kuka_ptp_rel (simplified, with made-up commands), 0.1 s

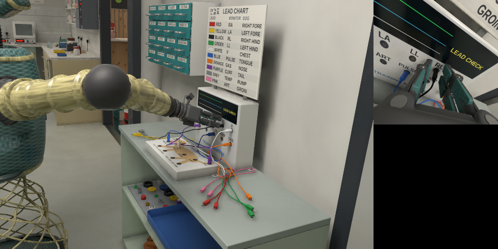R joints 127 65 44 123 -163 -56 -96, 810 -376 943, 94 -13 -33, -4 -97 25, 27. Torso joints 494. Base. Camera 55 -1498 1328, 47 84 -29, 88 -47 4

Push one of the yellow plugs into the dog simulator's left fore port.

PTP_REL {A1 0.56, A2 0.49, A3 -0.18, A4 0.70, A5 0.20, A6 -0.30, A7 -0.35}
